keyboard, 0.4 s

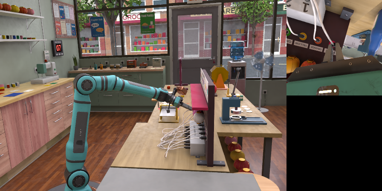R 309 473 1657, 88 43 -19, -3 45 89, 10. Camera 611, -1 22 98, 100 4 0

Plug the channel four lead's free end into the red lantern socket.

> d20 s4 k1 e9 j3 x10
